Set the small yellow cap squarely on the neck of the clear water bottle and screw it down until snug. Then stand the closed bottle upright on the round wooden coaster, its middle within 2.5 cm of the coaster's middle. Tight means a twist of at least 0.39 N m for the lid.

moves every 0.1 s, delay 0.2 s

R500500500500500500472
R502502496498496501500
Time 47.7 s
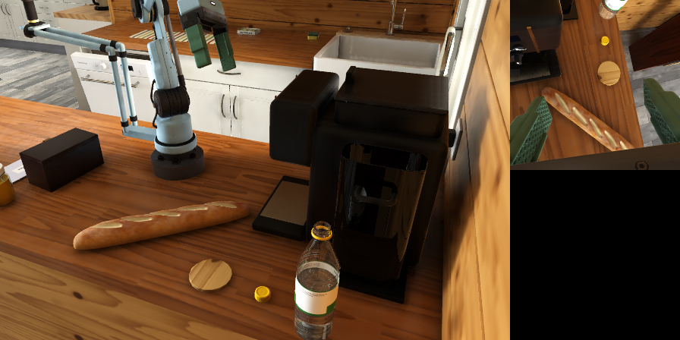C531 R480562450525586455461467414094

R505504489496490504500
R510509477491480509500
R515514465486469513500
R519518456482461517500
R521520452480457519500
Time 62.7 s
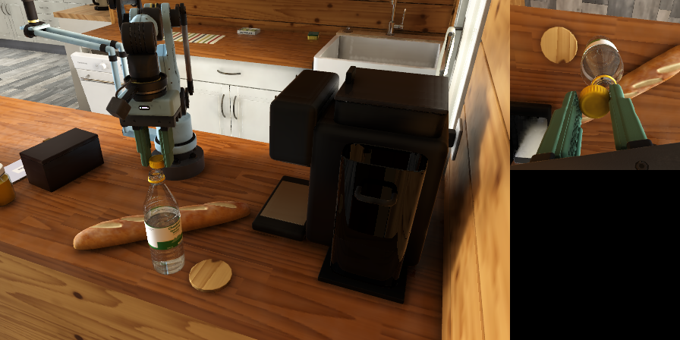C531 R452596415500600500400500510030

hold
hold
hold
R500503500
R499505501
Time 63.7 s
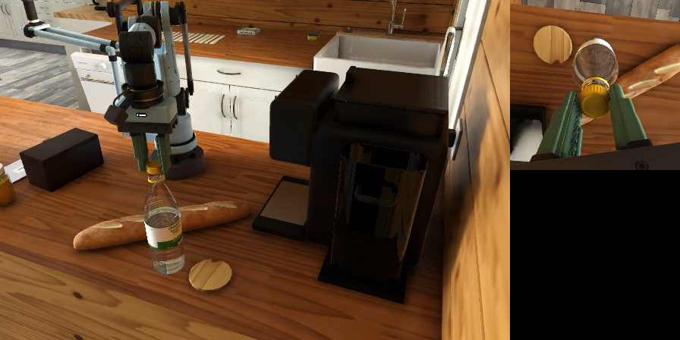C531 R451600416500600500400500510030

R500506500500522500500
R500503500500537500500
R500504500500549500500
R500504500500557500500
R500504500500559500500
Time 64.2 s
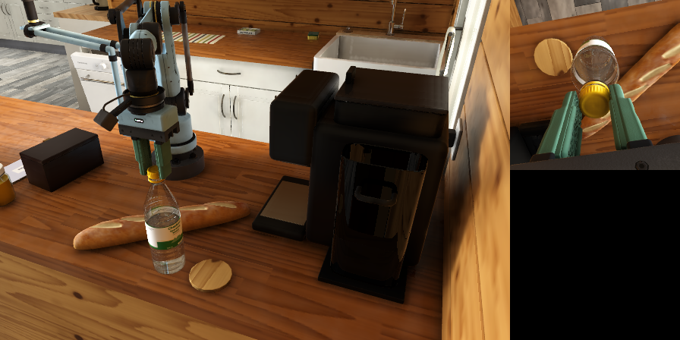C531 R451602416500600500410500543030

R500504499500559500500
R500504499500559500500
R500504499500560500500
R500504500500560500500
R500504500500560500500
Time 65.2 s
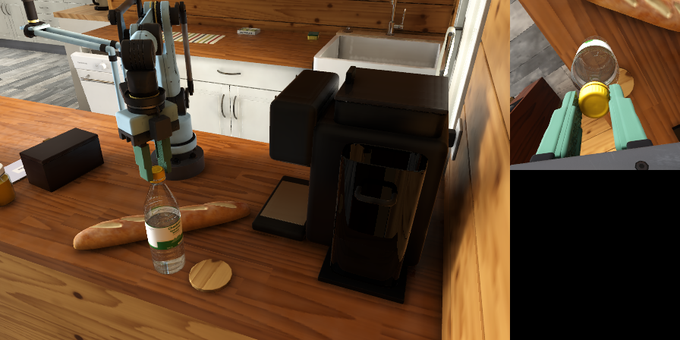C531 R451603416500600500575500566030

R500504499499559500500
R500504499499560500500
R500504499500560500500
R500504499500559500500
R500504499499560500500
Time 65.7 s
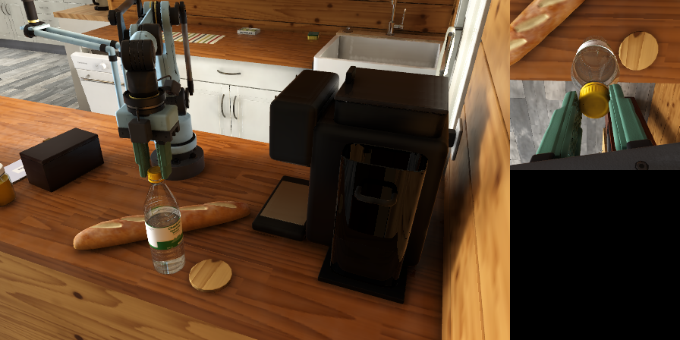C531 R451603416500600500596500473030

R500504500499560500500
R500504499500560500500
R500504499500559500500
R500504499500559500500
R499503500500556501500
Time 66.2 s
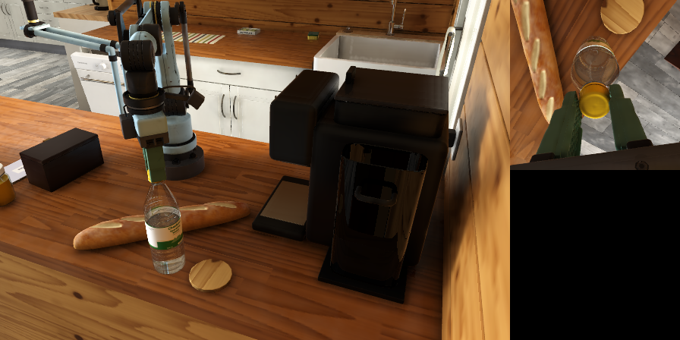C531 R451603416500600500530500405030

R500503500500544500500
R500502500500532500500
R500502500500517500500
hold
hold
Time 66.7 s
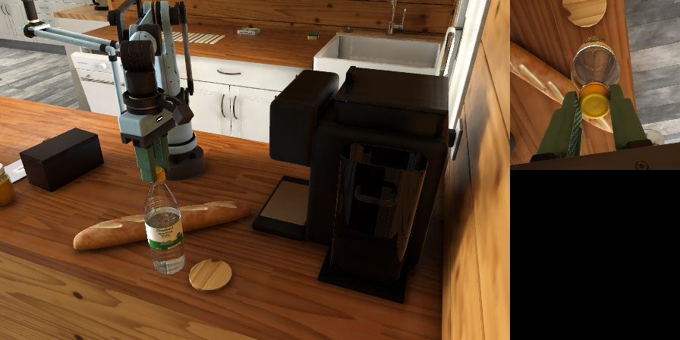C531 R451603416500600500458500409030

hold
R500502500500501500510
hold
hold
hold
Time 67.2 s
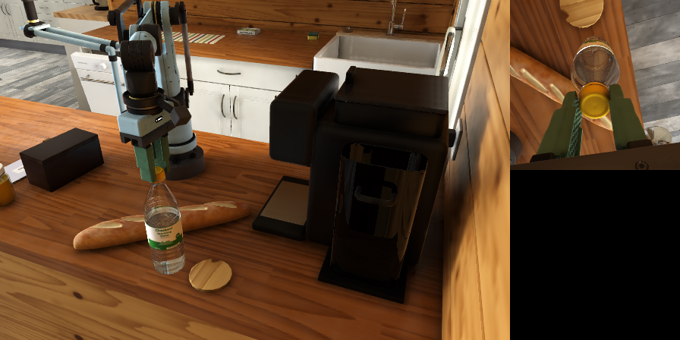C531 R451603416500600500455500411034

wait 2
R500498500
R500494500
R500491500
R500490500
R500492500
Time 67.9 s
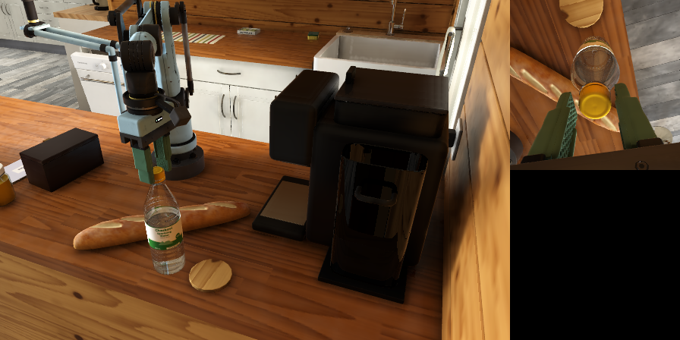C531 R451603416500600500455500411040

hold
hold
hold
R500500500500500500480
hold
hold
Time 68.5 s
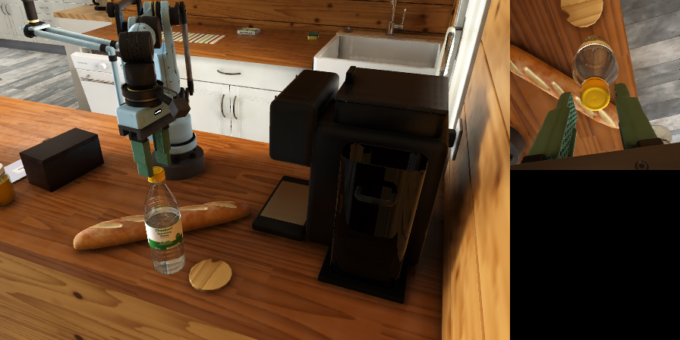C531 R451600416500600500455500411040

hold
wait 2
R500501500
R500503500
R500504500
R500504500
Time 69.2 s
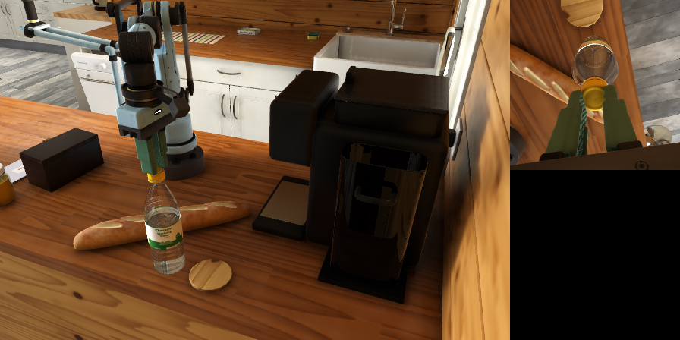C531 R451600416500600500455500411020

R500504500
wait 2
R500508500500513500500
R500511500500527500500
R500513500500536500500
R500515500500536500500
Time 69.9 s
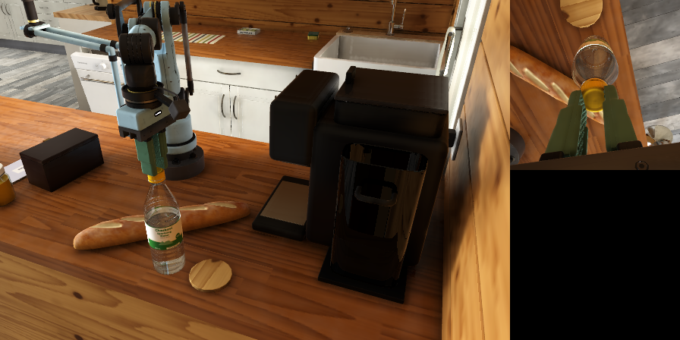C531 R451600416500600500451500413020

R500500500500497500500
R500500500500494500500
hold
hold
hold
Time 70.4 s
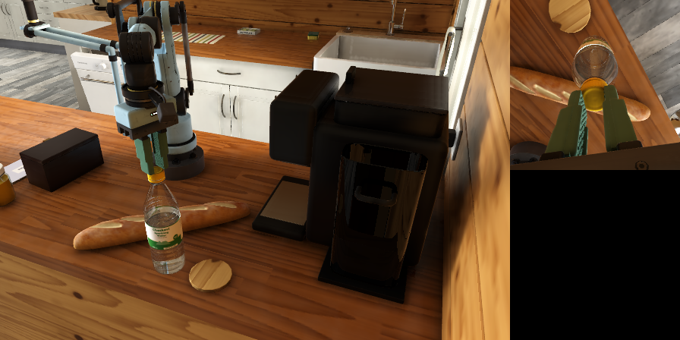C531 R451600416500600500429500429020

R501502500
R501505499501501500500
R501508499501509500500
R501511499500518500500
R500513499499524500500
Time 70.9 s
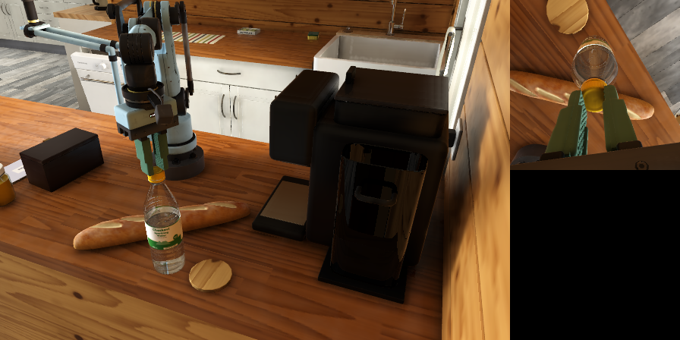C531 R451600416500600500427500432020

R500514499500525500500
R500500500500500500500
R500500500500493500500
hold
hold
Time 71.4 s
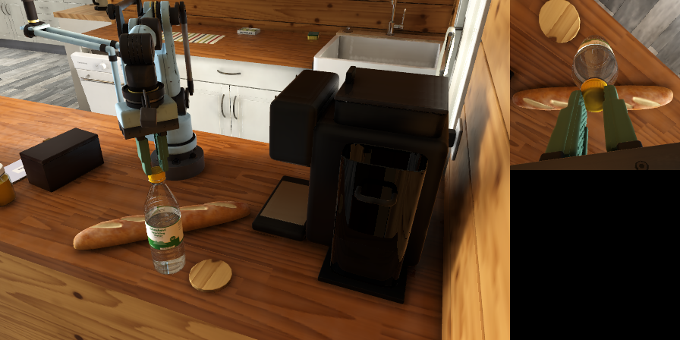C531 R451600416500600500413500451020

hold
R500500500500500500532
R500498500
R500497500497502500500
R500496501493504499500
R500495502486506497500
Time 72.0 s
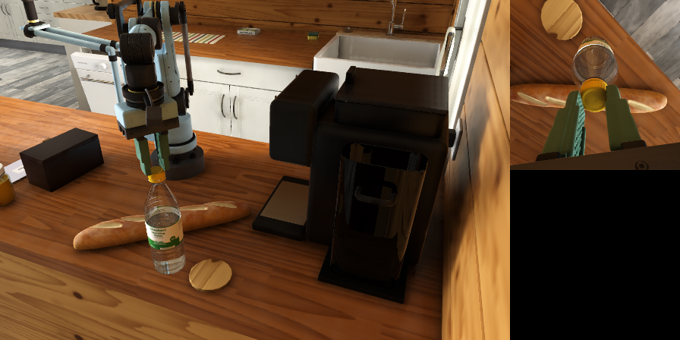C531 R451600416500600500416500446031

R499494503481508496500
R499495504478509495500
R499497504477510494500
R499498504477509492500
R499499504477509491500
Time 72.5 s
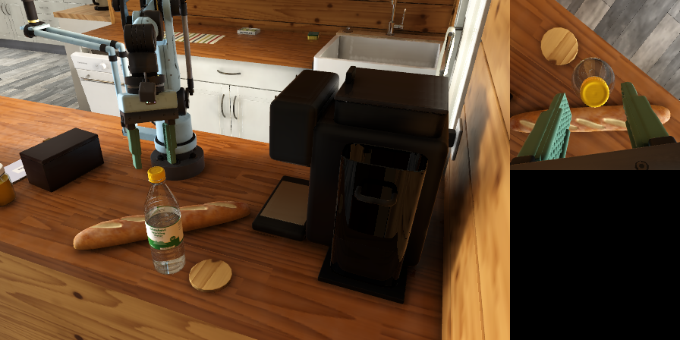C531 R451598417504596472410492458052

R499501503478508490500
R499502503479508489500
R499504501480507489500
R500505499483505490500
R502509493488503493500
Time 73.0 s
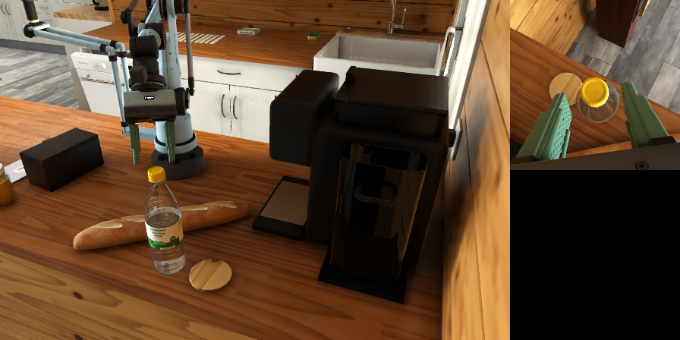C531 R450598419512577438403495475052

R503512489493502496500
R503511488497501498500
R502508491
R501504495
R500502498
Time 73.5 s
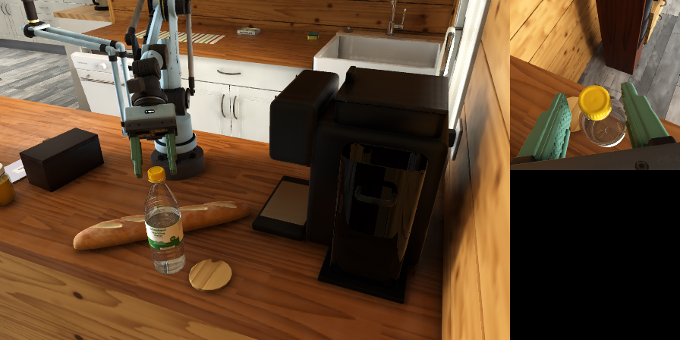C531 R451603415516565426402500479052

hold
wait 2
R500500500500500500460
R500500500500500500460
R500500500500500500460
R500500500500500500460
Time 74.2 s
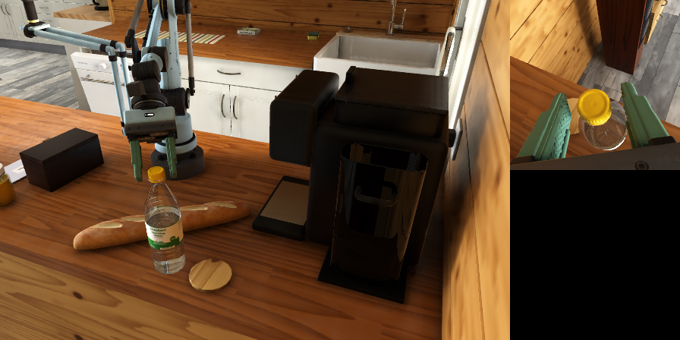C531 R451604414516566426402500479052

R500500500500500500467
hold
R500499500
R500495500
R502491499500499500500
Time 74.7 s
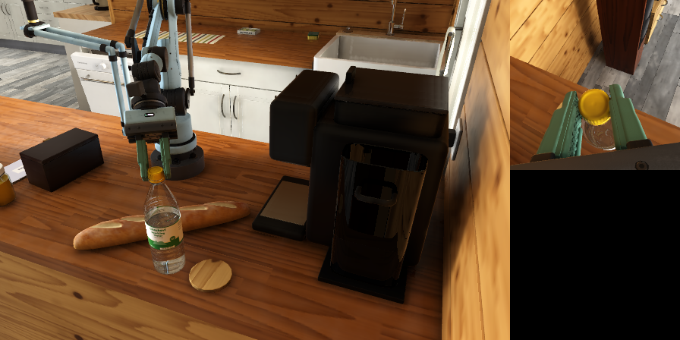C531 R451604414516566426402500479030

R505486498
R512486496499497500500
R519486494499496500500
R526489491499494500500
R531494488500493500500
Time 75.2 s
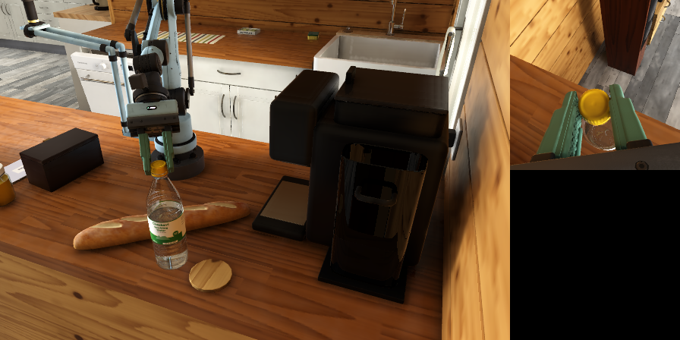C531 R456599413518566427403500476030

R534498487500492500500
R534500488500492499500
R530502490499493499500
R523504492499494499500
R515506495
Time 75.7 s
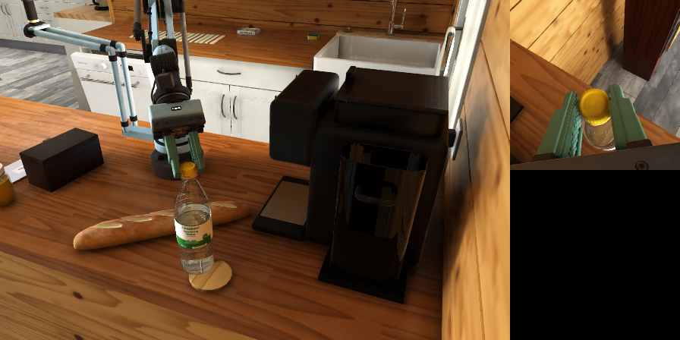C531 R470598408526566430406500465030

R507508498500498500500
R503507499
R500504500
hold
hold
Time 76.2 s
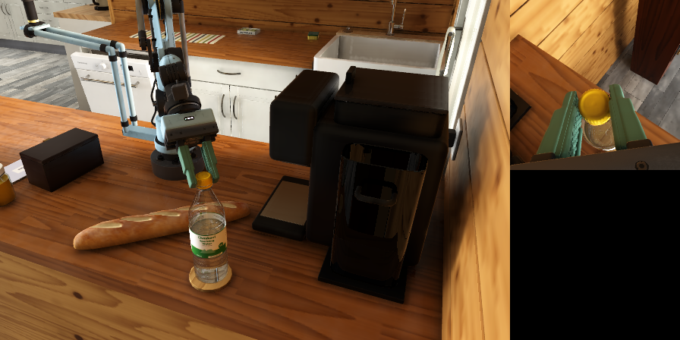C531 R475601406530566431408500461030

R500501500500500500540
hold
hold
hold
hold
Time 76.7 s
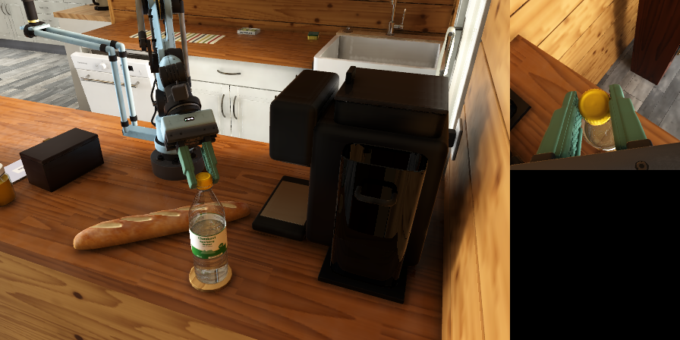C531 R475601406530565430408500461030

hold
hold
hold
R499497501
R498492504
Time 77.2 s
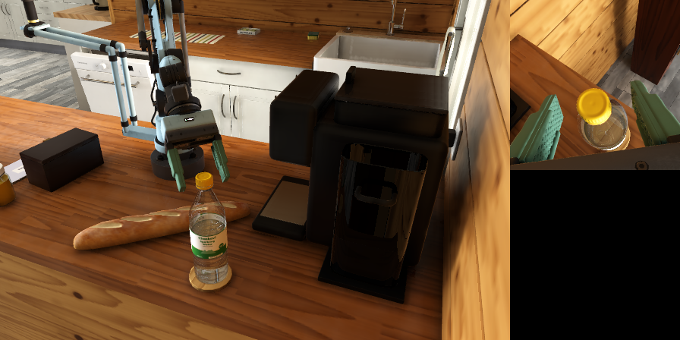C531 R475602406530565431408500461070

R496483509
R494473514
R493466518
R492464519
R493468517
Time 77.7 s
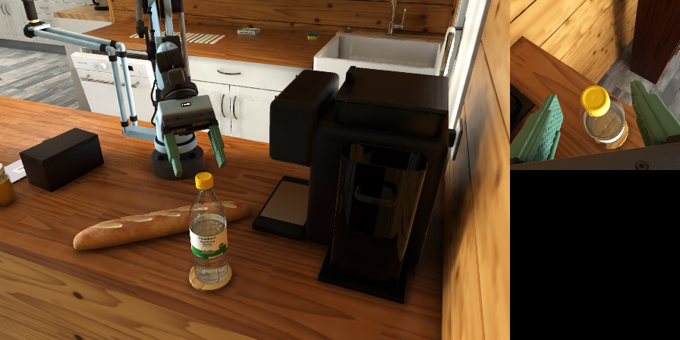C531 R473594410530566431408500461070

R495477512
R497486507
hold
hold
hold
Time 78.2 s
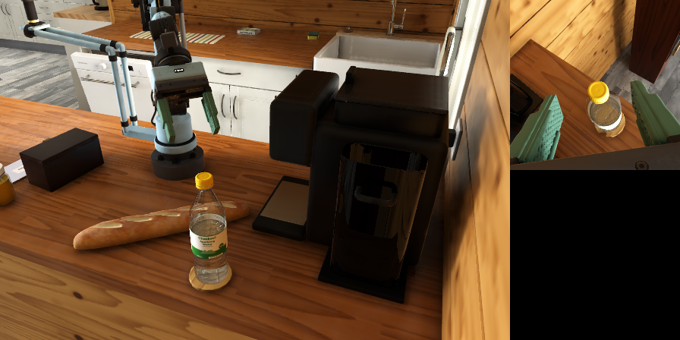C531 R471582416530566431408500461070

R500500500
hold
hold
hold
hold
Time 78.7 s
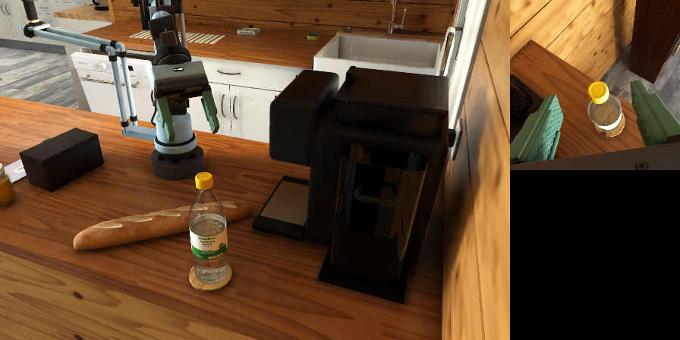C531 R471582416530565431408500461070

hold
hold
hold
hold
hold
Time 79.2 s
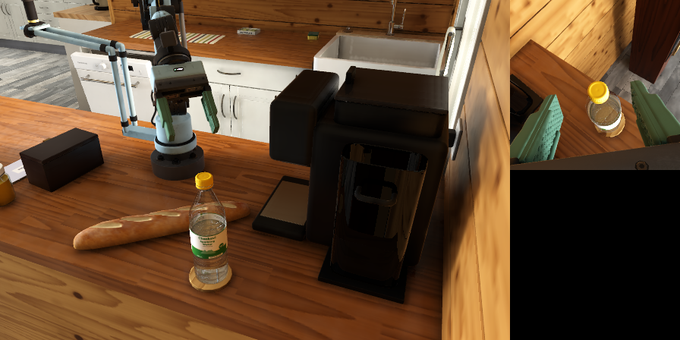C531 R471582416530565431408500461070

done
